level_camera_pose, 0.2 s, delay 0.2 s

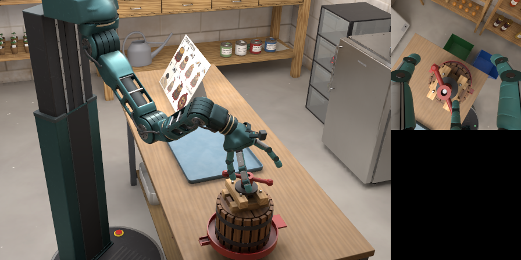R 181 819 1110, 38 88 -29, -90 27 -35, 148, tips 0 -84 152, 72 42 152, -69 40 154. Base. Camera 1143, 1 52 86, 100 -2 0
R545705527538588471410527465148t500500500i500500500m500500500 B500500500

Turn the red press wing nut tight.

R553705538537588471410527465148m495503498
